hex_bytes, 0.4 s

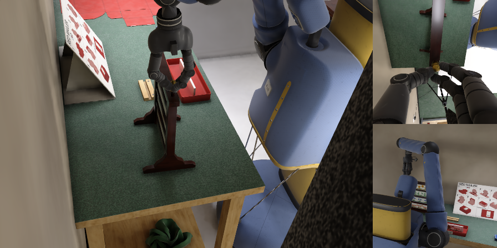R 3 655 885, 8 100 2, 97 -9 22, 0, tips 0 -12 176, 15 18 178, -15 1 174. Base. Camera 1010, 4 67 74, 100 -6 0

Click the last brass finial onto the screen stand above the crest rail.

8007E786180D7DC7FDFFF8008008008007F27F38007E77F8800800800
